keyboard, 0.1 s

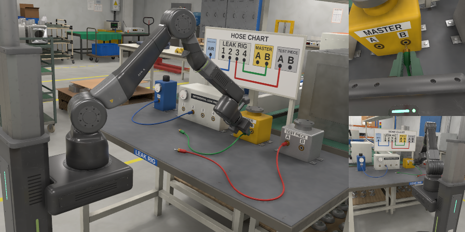R 336 486 1459, 54 60 59, 67 12 -73, 13. Base. Camera 549, 1 28 96, 100 -5 0

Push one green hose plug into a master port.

> d5 w4 x13
